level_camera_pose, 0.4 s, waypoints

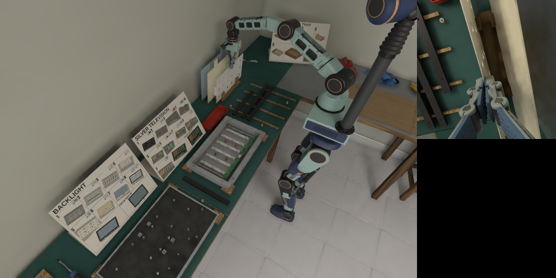R 152 1025 1511, 1 100 -1, -85 1 53, 0. Base. Camera 1226, 0 76 65, 100 0 0
R538756628501600499415501553000 B500500500

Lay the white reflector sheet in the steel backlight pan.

R538736622501600500415501553000 B500499500
